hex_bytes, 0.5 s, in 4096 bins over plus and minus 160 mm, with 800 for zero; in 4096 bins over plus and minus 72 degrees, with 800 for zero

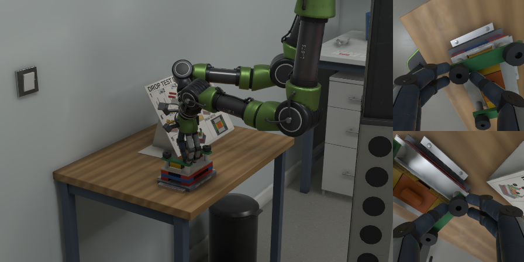R -34 736 1956, -2 100 4, -23 -4 97, 26, tips 0 -23 145, 12 20 146, -12 20 146. L -28 737 1813, 4 100 -4, -49 5 87, 28, tips 0 25 146, 12 -20 147, -12 -20 147. Base. Camera 848, 0 34 94, 100 0 0

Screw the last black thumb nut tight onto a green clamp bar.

8088028057FB7E4BB9F438008617DA8007B97E68007BD7ED7FA7F8805807828C47F6F8006BE7778008F07A58008E37AE7FD7FF7FF
